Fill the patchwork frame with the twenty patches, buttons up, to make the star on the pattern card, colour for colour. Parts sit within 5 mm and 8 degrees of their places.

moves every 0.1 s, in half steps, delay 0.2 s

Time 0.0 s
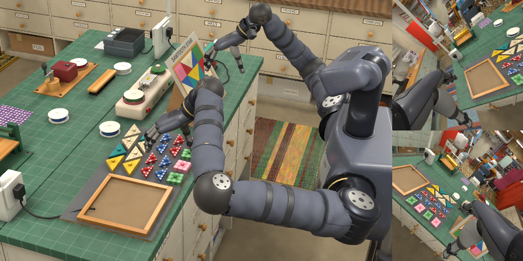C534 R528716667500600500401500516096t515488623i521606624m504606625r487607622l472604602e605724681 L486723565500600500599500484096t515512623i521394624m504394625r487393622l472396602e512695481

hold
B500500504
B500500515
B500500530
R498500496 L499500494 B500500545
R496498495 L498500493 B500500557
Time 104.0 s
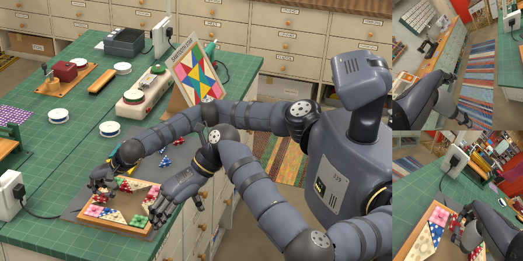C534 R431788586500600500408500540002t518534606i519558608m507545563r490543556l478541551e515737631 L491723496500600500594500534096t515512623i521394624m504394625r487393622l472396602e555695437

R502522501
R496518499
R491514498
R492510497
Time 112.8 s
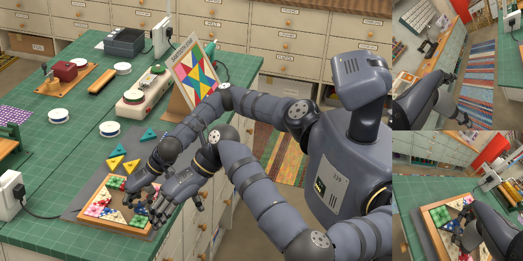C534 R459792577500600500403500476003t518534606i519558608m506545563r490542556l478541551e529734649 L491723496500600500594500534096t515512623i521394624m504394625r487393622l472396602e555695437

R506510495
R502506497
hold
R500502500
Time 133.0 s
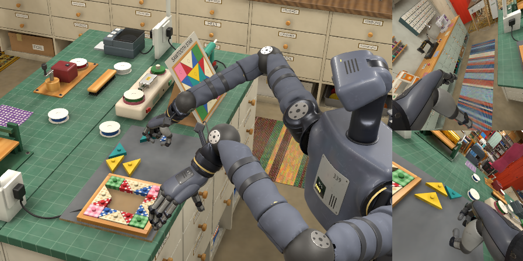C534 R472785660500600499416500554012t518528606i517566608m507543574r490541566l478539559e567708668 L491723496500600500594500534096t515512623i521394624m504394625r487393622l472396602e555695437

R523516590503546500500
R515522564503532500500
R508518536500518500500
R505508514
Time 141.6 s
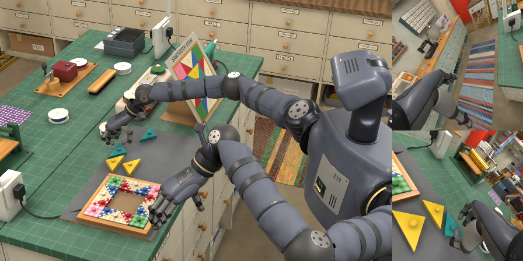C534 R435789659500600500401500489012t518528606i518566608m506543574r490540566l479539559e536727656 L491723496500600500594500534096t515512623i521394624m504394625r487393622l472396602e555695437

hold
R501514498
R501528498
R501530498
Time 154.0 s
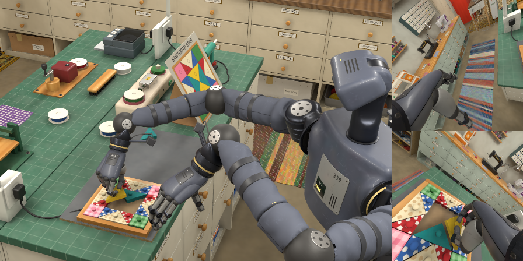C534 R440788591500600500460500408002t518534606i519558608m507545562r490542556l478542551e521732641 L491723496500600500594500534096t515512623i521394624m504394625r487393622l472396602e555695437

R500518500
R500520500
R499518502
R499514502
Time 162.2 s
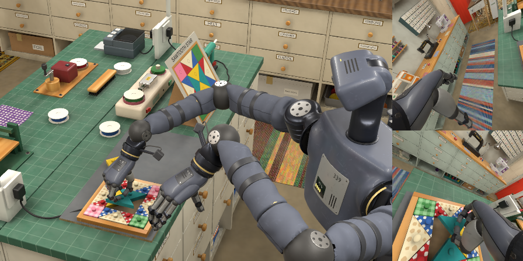C534 R445787582500600501431501427002t518534606i518558608m507545563r490543556l478541551e525730646 L491723496500600500594500534096t515512623i521394624m504394625r487393622l472396602e555695437

hold
R500508500499502502500
R499518502499504502500
R499522502500504500500
R500522500
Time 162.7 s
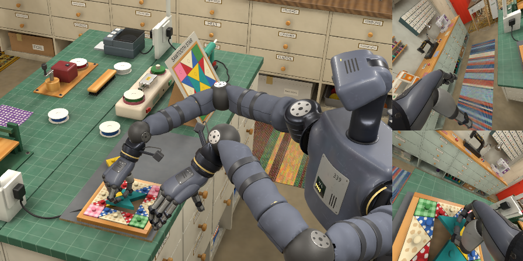C534 R445789582500600500431500428002t518534606i518558608m507545563r490543556l478541551e525731646 L491723496500600500594500534096t515512623i521394624m504394625r487393622l472396602e555695437

R500518497
R498514499
R498510499
R500508500
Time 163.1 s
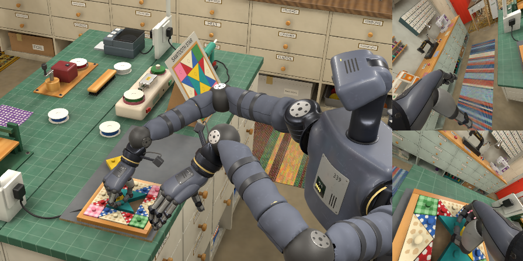C534 R445793582500600500430500429002t518534606i518558608m507545563r490543556l478541551e525732645 L491723496500600500594500534096t515512623i521394624m504394625r487393622l472396602e555695437

hold
hold
R501500498
Rt501508497i502490494
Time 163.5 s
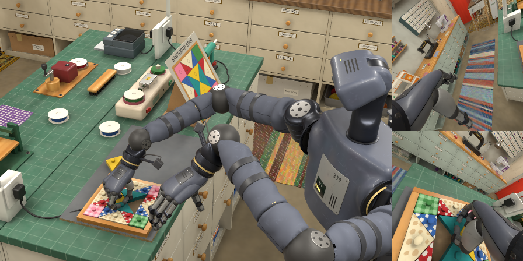C534 R445794582500600500430500429002t518534606i518558608m507545563r490543556l478541551e525733645 L491723496500600500594500534096t515512623i521394624m504394625r487393622l472396602e555695437

Rt500506498i501492496
Rt500502499i500497499
Rt500499500i500501500
Rt500498500i500502500
R500500500t500496500i499503499
Rt500496500i499504500
hold
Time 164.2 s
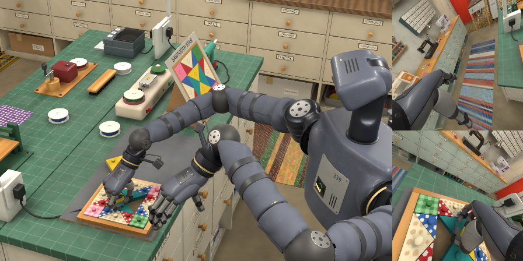C534 R445794582500600500430500429005t518532606i518560608m507545563r490543556l478541551e525733645 L491723496500600500594500534096t515512623i521394624m504394625r487393622l472396602e555695437

Rt500499500i500503500m500499505r500498504l500500503
Rt500501500m500499506l500499503
Rm500500506r500498507l501498506
R500496500m500500506l500499503
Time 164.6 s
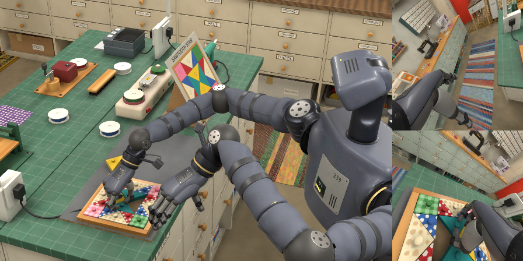C534 R445794582500600500430500429010t518529606i518564608m507544565r490542557l478541552e525733645 L491723496500600500594500534096t515512623i521394624m504394625r487393622l472396602e555695437

R500482500m500500506r500500504l500500503
R500468503t499498500i499502500r500500502l500500502
R497464518500506500500r500500502
R494466538500514500500r500500502e512478517
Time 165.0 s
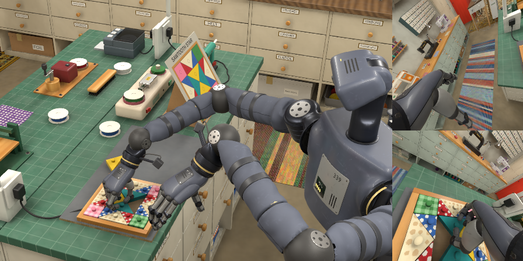C534 R445792582500600500430500429009t518530606i518564608m507544573r490541563l478540557e525732646 L491723496500600500594500534096t515512623i521394624m504394625r487393622l472396602e555695437

R485474571500526500500l500500501e524478525
R479486599500536500500e525478526
R476494619500542500500e530484527
R475496628500546500500l501499501
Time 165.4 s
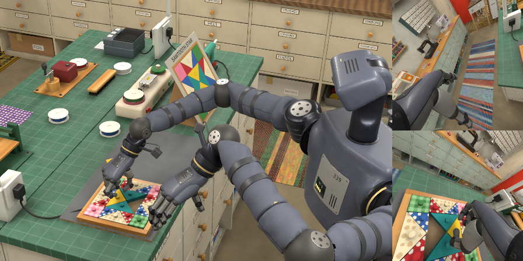C534 R442786593500600500421500439012t517528606i517566608m507544574r490541565l478540559e529727650 L491723496500600500594500534096t515512623i521394624m504394625r487393622l472396602e555695437

R472500631500548500500
R472504631500548500500
R474506623500546500500
R478512610502540501500
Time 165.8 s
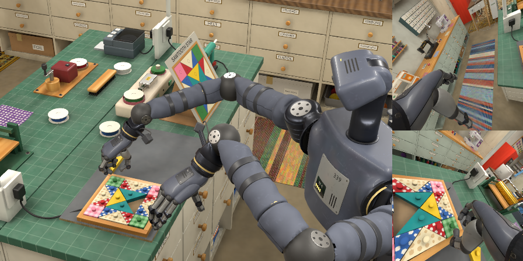C534 R436786620500600500405500469012t517528606i517566608m507544574r490541566l479539560e534726654 L491723496500600500594500534096t515512623i521394624m504394625r487393622l472396602e555695437

R484518582502530501500
R489520552502520501500
R495512524
hold
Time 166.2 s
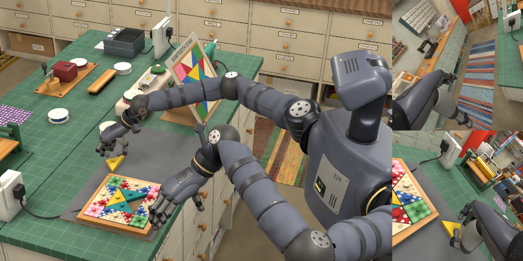C534 R432788641500600499400500495012t517528606i517566608m507544574r490541566l479539560e534727654 L491723496500600500594500534096t515512623i521394624m504394625r487393622l472396602e555695437

R500500500
hold
R500502500
R500514500
R500528500
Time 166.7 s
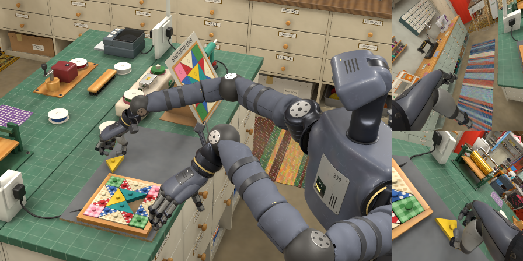C534 R431790643499600500400499497012t517528606i517566608m507544574r490541566l479539560e534727654 L491723496500600500594500534096t515512623i521394624m504394625r487393622l472396602e555695437

R500530500
R501522498t501504500i501496500
R501514498i501495500
R500508500500502500500t500504500
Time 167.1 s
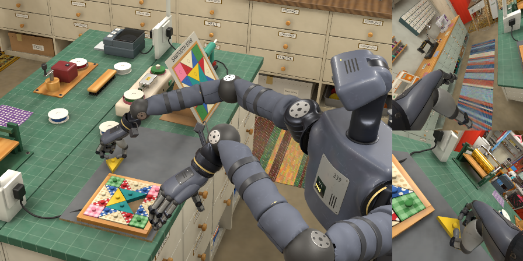C534 R431795643500600500400500497012t517528606i517566608m507544574r490541566l479539560e533729653 L491723496500600500594500534096t515512623i521394624m504394625r487393622l472396602e555695437

Ri500495500
R500500500t500502500i500495500
Rt500497500i500495500
Rt500499500i500499500
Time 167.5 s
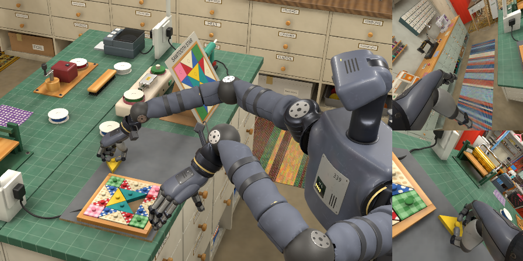C534 R431796643500600500400500498005t517532606i518560608m507544574r490541566l479539560e533729653 L491723496500600500594500534096t515512623i521394624m504394625r487393622l472396602e555695437

Rt500503498i500497498m500500499r500500499l500500499
Rt501508497i501494496m500500497r500500497l500500497
R500498500t501509496i502492495
R500480500t501507497m500500497r500500497l501500497
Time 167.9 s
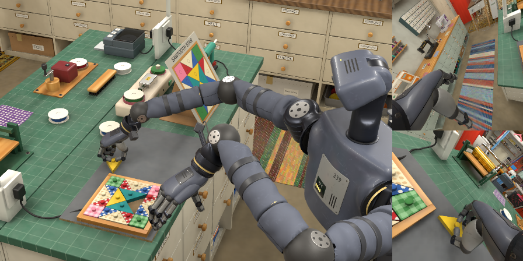C534 R431796643500600500400500498003t518533606i518558607m507544573r490541565l479539559e533729653 L491723496500600500594500534096t515512623i521394624m504394625r487393622l472396602e555695437

R501462496t501508497i502491496m500500497r500500497l501501497
R508450483t500505498i500493497m500500497
R515450464t500503499i500495498m500500497r500500497l500500498
R528462436m500500497r500500497l500500498
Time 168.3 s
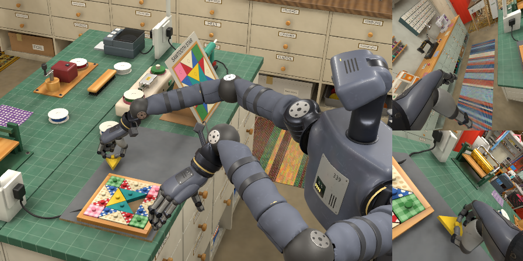C534 R432790641500600500400500498002t518534606i519557608m507544569r490541561l479540555e534727654 L491723496500600500594500534096t515512623i521394624m504394625r487393622l472396602e555695437

R538478409t500504498m500500497l500500498
R544490391i501494497m500500497r499501498l500501498e504488505
R547496380t500506497i501493496m500500497r499501498
R549500377t501507496i502492495m500501498l500501499
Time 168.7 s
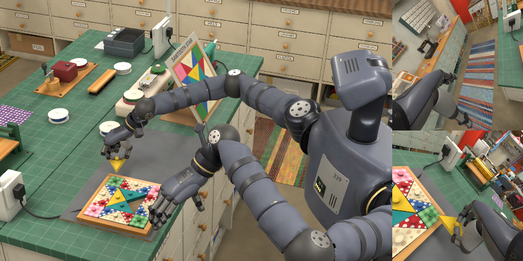C534 R439784624499600500400499498002t518534606i518558608m507544565r490541558l479540552e537724656 L491723496500600500594500534096t515512623i521394624m504394625r487393622l472396602e555695437

R551504378t501508496i502491495m500501498r500501499l500501499
R548506386
R541510398500500497500r500501499l500501499
R530514423r500501499
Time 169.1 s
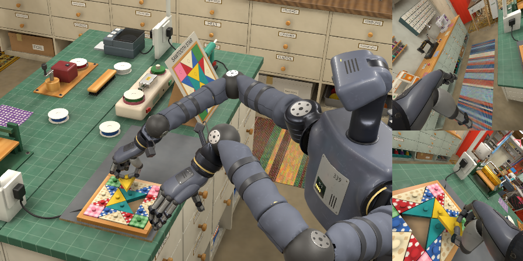C534 R450785599499600500400499498003t518534606i519557608m507545563r490542557l478541551e534726654 L491723496500600500594500534096t515512623i521394624m504394625r487393622l472396602e555695437

R520516450
R510510477
R505504494t501505497i501493496
Rt500502499i500496498
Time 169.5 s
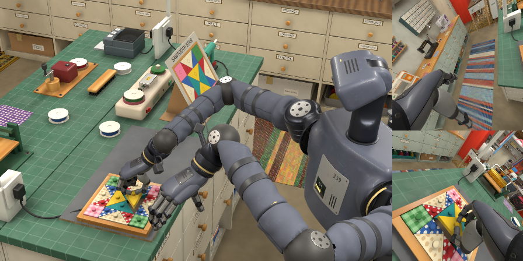C534 R455787587500600500400500498003t518534606i519557608m507545563r490543556l478542551e530729650 L491723496500600500594500534096t515512623i521394624m504394625r487393622l472396602e555695437

hold
Rm500500501l500500501
R500504500500504500500t500503498r500500501
R499506502500508500500
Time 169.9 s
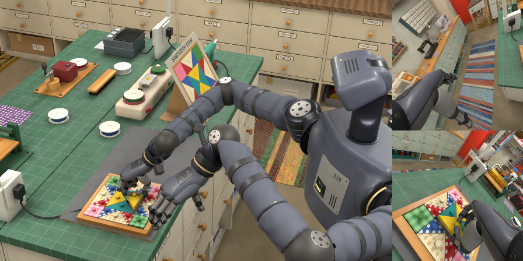C534 R455787587500600500400500498003t518533606i518558608m507545563r490543556l478542551e530729651 L491723496500600500594500534096t515512623i521394624m504394625r487393622l472396602e555695437

R502512501
R502516501
R500520500
R500520500
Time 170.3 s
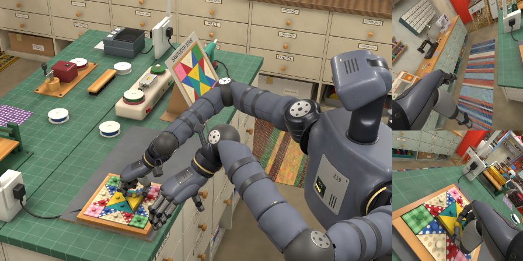C534 R455790587500600500400500502003t518534606i518558608m507545563r490543557l478542551e529730650 L491723496500600500594500534096t515512623i521394624m504394625r487393622l472396602e555695437

R501518498
R502514501
R502510501
R500506500
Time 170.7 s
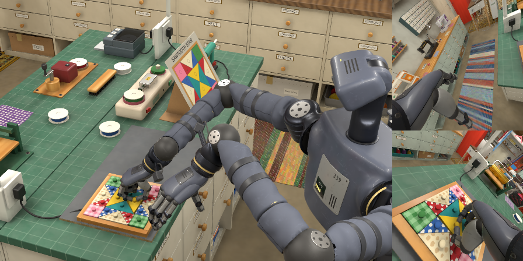C534 R455794587500600500400500502003t518534606i518558608m507545563r490543557l478542551e529731650 L491723496500600500594500534096t515512623i521394624m504394625r487393622l472396602e555695437

R500504500
hold
Ri501494497
Rt500504499r500500499
Rt500503499i501495498
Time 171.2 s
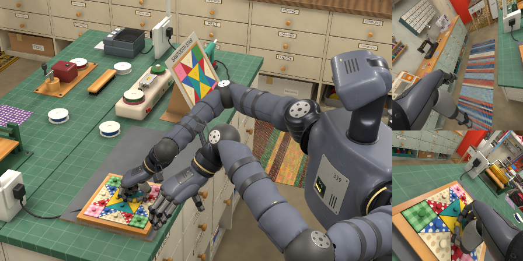C534 R455794587500600500400500502003t517534606i518558608m507545563r490543556l478542551e529731650 L491723496500600500594500534096t515512623i521394624m504394625r487393622l472396602e555695437

Rt500501499i500498499r500501500
Rt500499500i500501500r500500501
Rt500497500i500502500
R500500500t500496501i500503500
Rt500496500i499504500
Rt500498500
Rt500500499i499503500
Rt500501500
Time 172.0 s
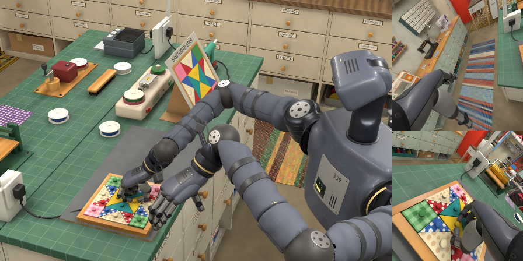C534 R455795587500600500400500502009t517530606i518562608m507545563r490542557l478542552e529731650 L491723496500600500594500534096t515512623i521394624m504394625r487393622l472396602e555695437

hold
R500496500
R500484500i500499500
R502468501t500496500i500505500m500499503r500499502l500500501
R508452506500502500500t499489501i499511500m500499506r500500503l501498503e507476510
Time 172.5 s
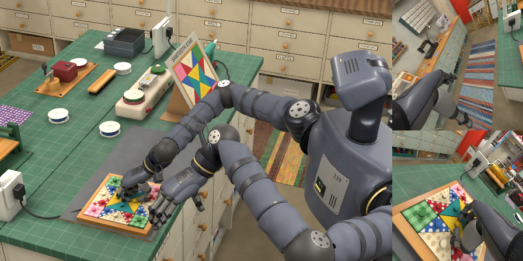C534 R455794587500600500400500502009t517530606i518564608m507545563r490542557l478542552e529731650 L491723496500600500594500534096t515512623i521394624m504394625r487393622l472396602e555695437

R519442514500506500500r500500504l501497504
R531440528500510500500m499500506r500499503l501498505
R545446541500514500500m499500505r500500502l500500503
R553442549500518500500r500500502l500500503
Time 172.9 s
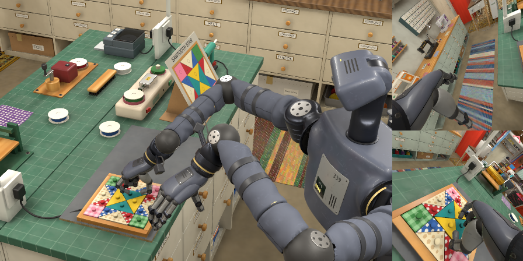C534 R457784590500600500400500505023t517520607i517574608m507544569r490542561l479539555e533726653 L491723496500600500594500534096t515512623i521394624m504394625r487393622l472396602e555695437

R558438553498520499500t500500499m500500502r500500502
R559434554498520499500m500500501
R559436551501518498500r499500502l500500501
R556440549501518498500r500500502
